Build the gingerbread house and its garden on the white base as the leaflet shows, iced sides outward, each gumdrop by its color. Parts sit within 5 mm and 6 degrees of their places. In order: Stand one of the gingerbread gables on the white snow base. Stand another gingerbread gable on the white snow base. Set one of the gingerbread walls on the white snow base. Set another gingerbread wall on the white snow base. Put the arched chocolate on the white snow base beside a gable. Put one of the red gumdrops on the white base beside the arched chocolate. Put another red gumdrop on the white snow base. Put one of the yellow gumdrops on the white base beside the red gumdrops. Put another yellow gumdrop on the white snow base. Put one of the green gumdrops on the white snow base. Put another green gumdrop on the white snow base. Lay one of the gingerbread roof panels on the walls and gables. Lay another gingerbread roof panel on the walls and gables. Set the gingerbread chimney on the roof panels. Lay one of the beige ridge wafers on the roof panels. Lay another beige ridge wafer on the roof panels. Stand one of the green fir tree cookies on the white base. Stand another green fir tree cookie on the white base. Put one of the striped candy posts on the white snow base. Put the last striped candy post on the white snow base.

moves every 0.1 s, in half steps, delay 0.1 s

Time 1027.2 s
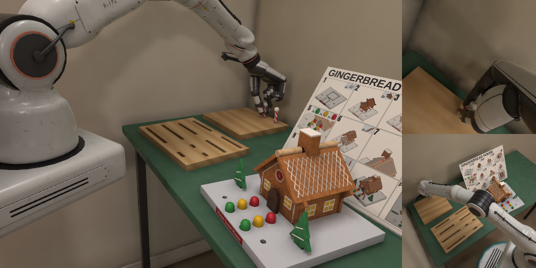C522 R564588535506599489587500549000t521553676i523579678m509562600r486557589l470556580e476484445

Rm500500496r500501496l500501497
R499496497m500500496r500501496l500501497
R499482497
R497468497500502500500m500500496r500501496l500501497
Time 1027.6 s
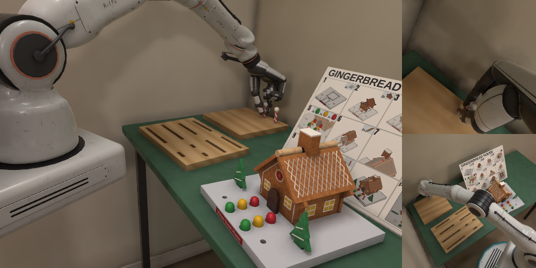C522 R564588535506599489587500549000t521553676i523579678m509562595r486557584l470558576e475483445

R483458487501510498500m500500496l500501497
R463456473501520498500
R443458457501532496500m500501497r499502498l500501499
R429460444502540494500
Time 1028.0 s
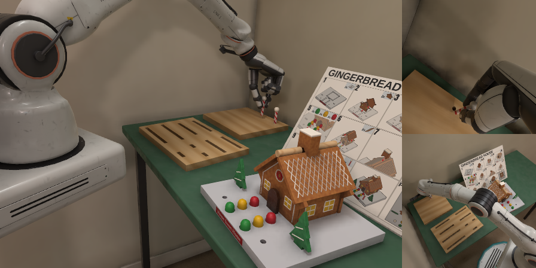C522 R559579531506599490592498539000t521553676i523579678m509562591r486558581l469559573e469472442

R425464433503546493500
R427464432502548494500m500501499r500502499
R433468432501550496500
R436470431501552496500
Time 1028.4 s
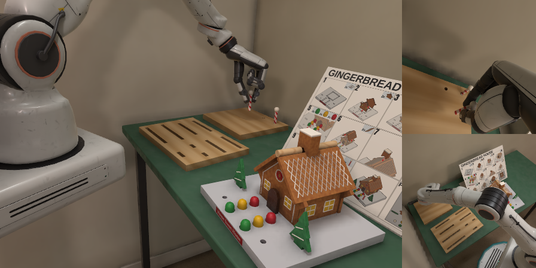C522 R544571518508599492600492505000t521553676i523579678m509564589r486560579l469559572e458459437

R440474431501550498500
R442476432503550499500
R446478433503550499500
R449478432503552499500
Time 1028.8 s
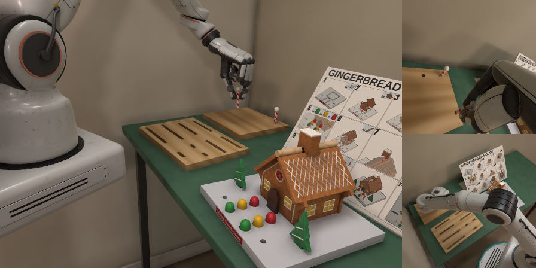C522 R531566503508599494594490467000t521553676i523579678m509564589r486561579l469559572e452452433

R453480431504552501500
R456484430504550501500
R458484431504550501500
R459486431506550502500
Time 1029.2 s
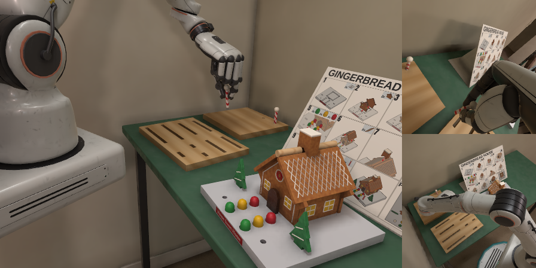C522 R522562490507600496578492438000t521553676i523579678m509564589r486561579l469559572e449449429

R465486429505552504500
R467488428504552506500
R470490427504550506500
R470492425504550506500
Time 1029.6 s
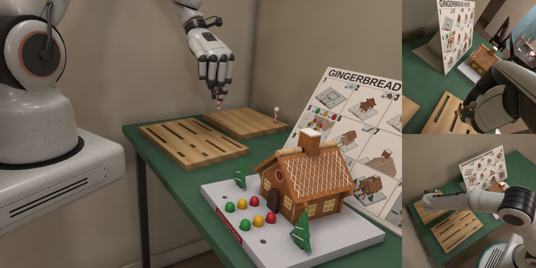C522 R513559474504600500545498411000t521553676i523579678m509564589r486561579l469559572e448444422

R474494426504552506500
R478496428504550506500
R481496425505550508500t500511497i502487496
R482498423505550508500
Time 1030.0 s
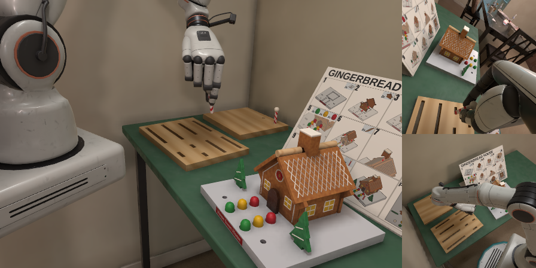C522 R508558459501600504509504400000t521553676i523579678m509564589r486561579l469559572e449440414

R486502422504550508500
R488504423503550510500
R492504424503550510500
R497506422503550510500
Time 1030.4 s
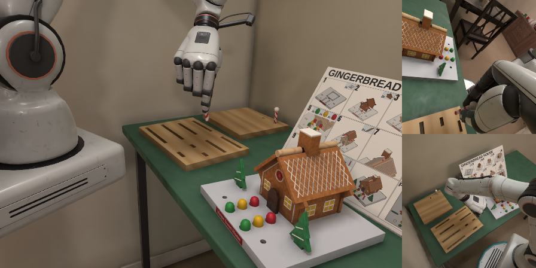C522 R505559443498600508471507404000t520553676i523578678m509564588r486561579l469559572e450438406

R500512421503550510500
R503514422501548509500
R508516422500548511500
R512520421500550511500
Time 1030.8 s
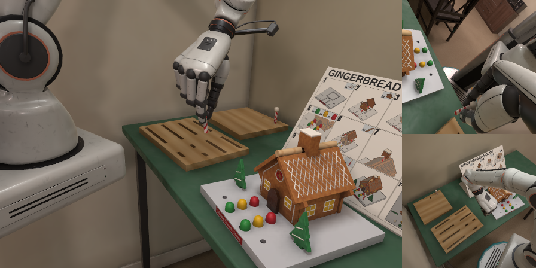C522 R505561428495599512441507419000t520553676i523578678m509564588r486561579l469559572e453437401

R517524421499550508500
R519528422499548508500
R524532426499546508500
R526536431497544507500
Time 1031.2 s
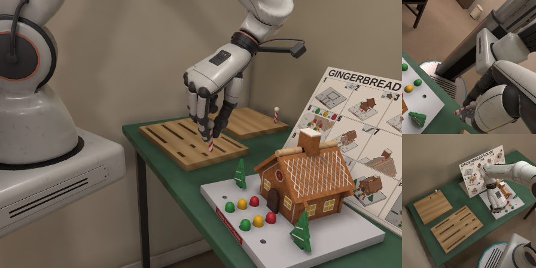C522 R510567409493599515413501451000t520553676i523578678m509564588r486561579l469559572e465441393

R527538440497538507500
R525540450498532506500
R520538465497528503500
R513534477497522501500
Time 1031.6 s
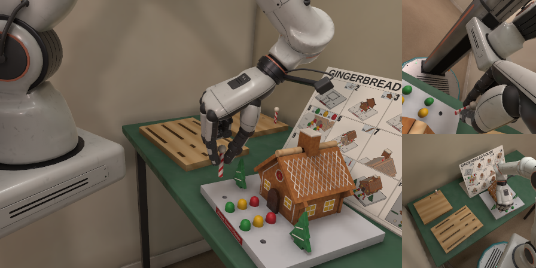C522 R516576396491598516403495478000t520553676i523578678m509564588r486561579l469559572e476447387

R506528489498512499500
R501522496499504497500
hold
R497502501
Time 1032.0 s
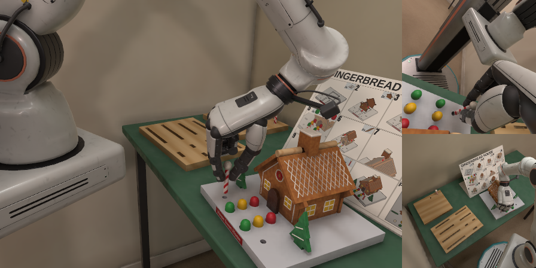C522 R517582394492598515401494487000t520553676i523578678m509564588r486561579l469559572e480450386

hold
hold
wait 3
R497498501
hold
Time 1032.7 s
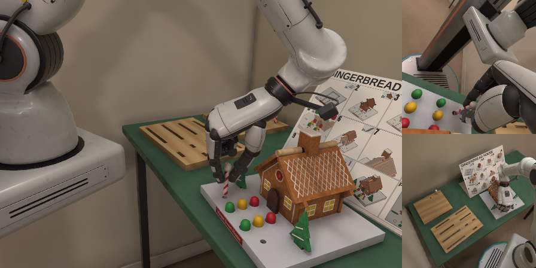C522 R517582394492599515401494487000t520553676i523578678m509564588r486561579l469559572e480449387

hold
hold
R498502499502500501500
R496506499
R496506499
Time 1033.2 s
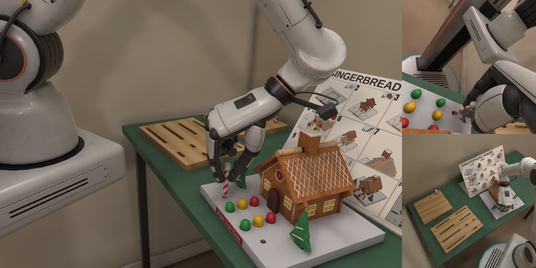C522 R517583395492598516401494487000t520553676i523578678m509564588r486561579l469559572e480450386

R498506499
R498506499
R498506499
R498504499
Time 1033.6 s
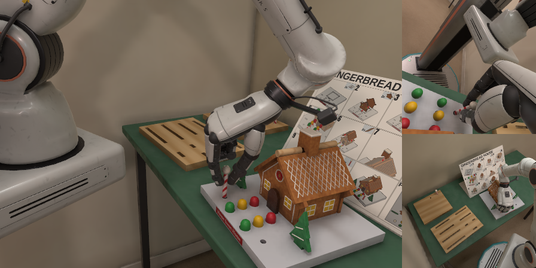C522 R517584394492598516401494487000t520553676i523578678m509564588r486561579l469559572e481450386

R498498499
hold
hold
hold
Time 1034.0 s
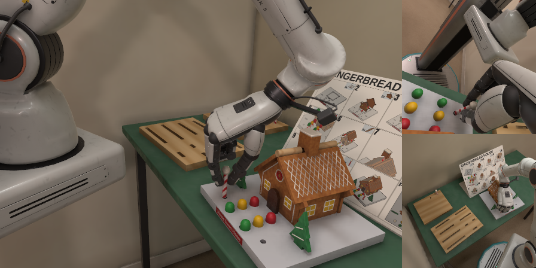C522 R517584394492598516401494487000t520553676i523578678m509564588r486561579l469559572e481450386

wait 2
R500498500
R500494500
R498492499
R498494499
R498500499
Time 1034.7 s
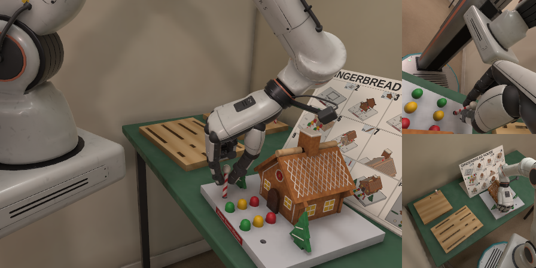C522 R517583394492598516401494486000t520553676i523578678m509564588r486561579l469559572e480450386

R500504500
R498504499
R498504499
R498506499
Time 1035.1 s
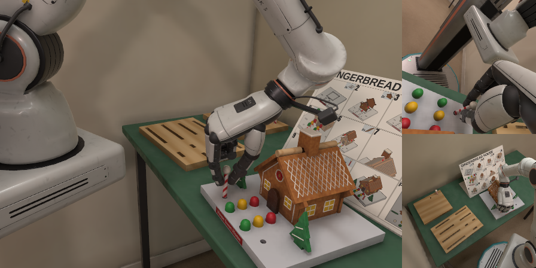C522 R517584394492598516401494486000t520553676i523578678m509564588r486561579l469559572e481450386

R500506500
R499506502
R497506501
R498506499
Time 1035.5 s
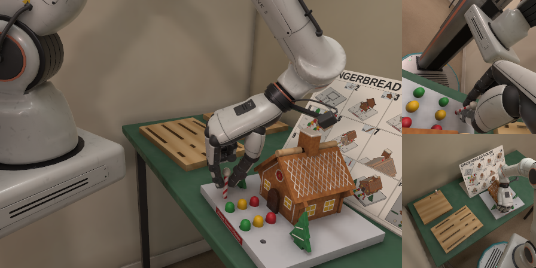C522 R517586394492598516401494486000t520553676i523578678m509564588r486561579l469559572e481451386

R498504499
R498504499
R497506501
hold
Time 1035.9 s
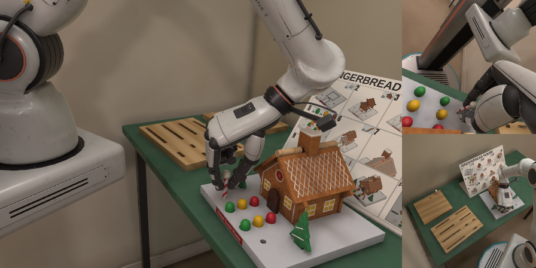C522 R517587394492598516401494486000t520553676i523578678m509564588r486561579l469559572e482452386

hold
R498500499
hold
hold
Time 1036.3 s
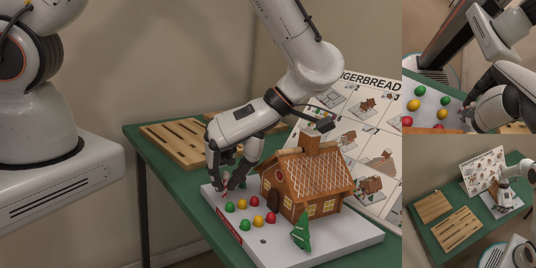C522 R517588394492598516401494487000t520553676i523578678m509564588r486561579l469559572e482452387

Rt500506498i501493497
Rt500501500i500499500
Rt500499500i500501500
Rt500498500i500502500
Rt500498500i500502500
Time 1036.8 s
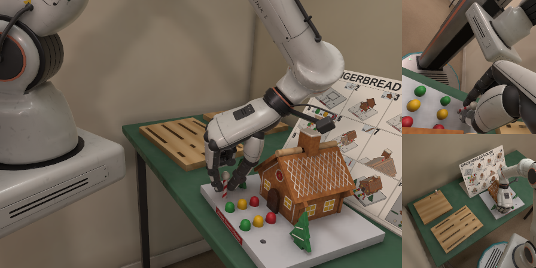C522 R517588394492598516401494487000t520551677i523580679m509564588r486561579l469559572e482452386

Rt500498500i499503500
R500498500t501493500i499509500m500500503r500499502l500499502
Rt501487500i498513500m500498510r500497509l501497507
Rt501490500i499512500m500499507r500499507l501498505
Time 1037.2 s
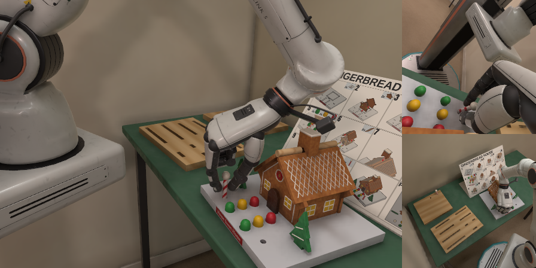C522 R517588394492598516401494487007t520546676i522586678m510564590r486560581l468559574e483452387

Rm499499510r500499504l501498507
Rm499499507r500497505l501499506
Rm499499507r500498507
Rm500500503
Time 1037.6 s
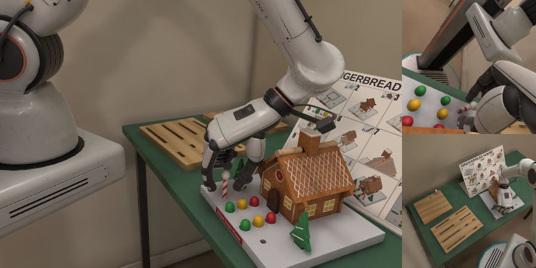C522 R517588394492598516401494486019t521538676i522596678m509561602r486557589l470556583e483452387

Rm500501502l500500501
R498492499
R498476499
R497456501m500500501
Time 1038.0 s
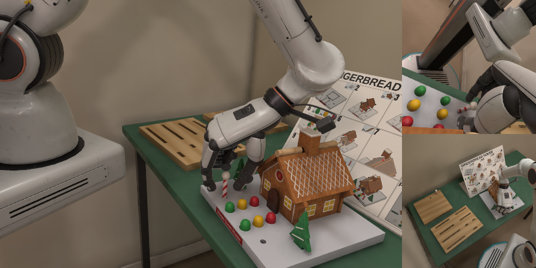C522 R517587394492598516401494486020t521538676i522596678m509562605r486557593l469556584e481451386

R497436503500496500500
R496428518501486498500
R491434548501468496500
R488450572500454496500
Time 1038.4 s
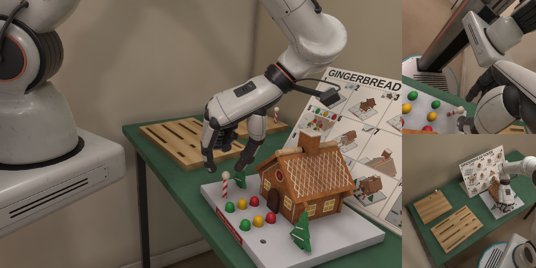C522 R517573397493598517402496479020t521538676i522596678m509562605r486557594l469556584e472444389

R489464586498448495500
R494476590500448494500
R499484587500450494500
R505488583501450492500
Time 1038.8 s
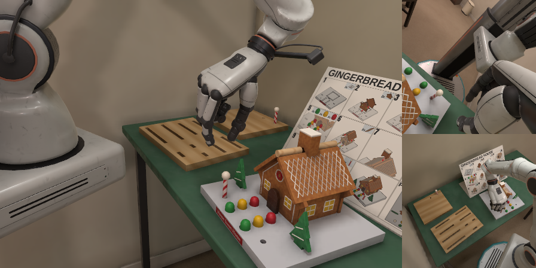C522 R515566416492599513418501443020t521538676i522596678m509562605r486557594l469556584e466442399

R510492583501450492500
R512494581501450492500
R515496580499450491500
R518496577500450489500
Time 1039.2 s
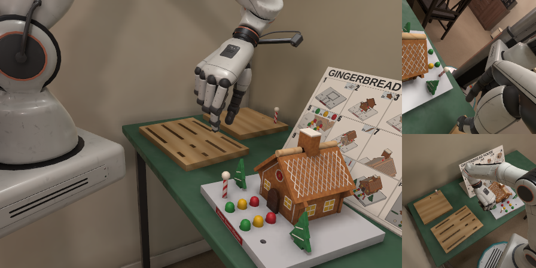C522 R517564434493599509446504416020t521538676i522596678m509562605r486557594l469556584e463444409

R521498576502450490500
R524500573502450490500
R525500571499450491500
R528500573499448491500
